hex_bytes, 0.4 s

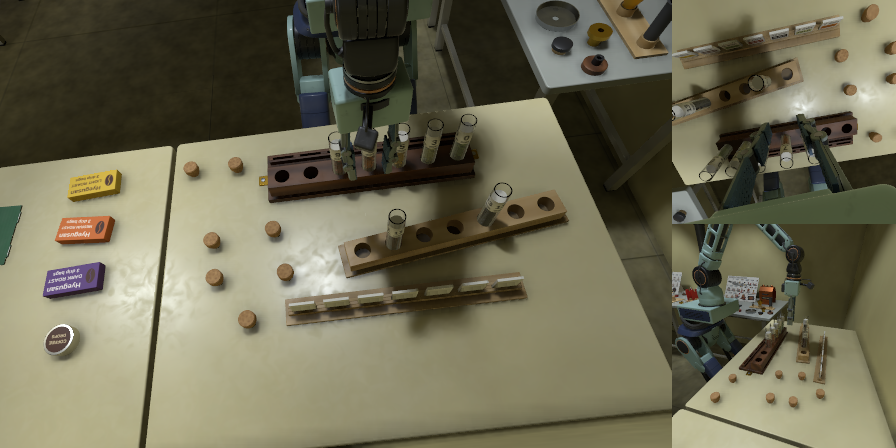R 14 525 365, 0 100 1, -98 0 -18, 46. Base. Camera 728, -7 90 44, 100 8 0

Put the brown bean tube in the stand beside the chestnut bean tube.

B406BA86C81A7FA769AA7800800800
